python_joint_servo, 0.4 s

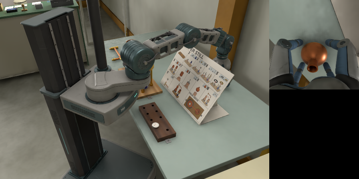R joints -40 -21 77 40 1 60 -97, 463 586 759, 4 6 -100, -91 40 -2, 102, tips 0 -61 158, 61 0 157, 0 61 157, -61 0 158. Torso joints 579. Base. Camera 603 -601 1534, -42 68 -60, 87 50 -4
arm.servo_j([-0.689, -0.367, 1.338, 0.694, 0.017, 1.040, -1.685])
arm.gripper.move(0.102)
arm.move_thumb(0.000, -0.061, 0.158)
arm.move_index(0.061, 0.000, 0.157)
arm.move_middle(0.000, 0.061, 0.157)
arm.move_ring(-0.061, 0.000, 0.158)
torso.move(0.579)
base.move(0.000, 0.000, 0.000)

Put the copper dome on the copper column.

arm.servo_j([-0.687, -0.370, 1.336, 0.698, 0.018, 1.037, -1.685])
arm.gripper.move(0.094)
arm.move_thumb(0.000, -0.056, 0.158)
arm.move_index(0.056, 0.000, 0.157)
arm.move_middle(0.000, 0.056, 0.157)
arm.move_ring(-0.056, 0.000, 0.158)
